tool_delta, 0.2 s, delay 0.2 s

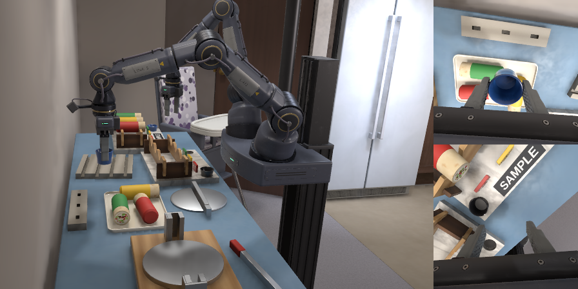R -178 419 1864, 0 100 0, 45 0 89, 65. L -312 410 1204, 0 100 0, -31 0 95, 51. Base. Camera 590, 2 29 96, 100 -6 0

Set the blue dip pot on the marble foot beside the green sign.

R500500500500500500500 L500500500500500500497 B488417500
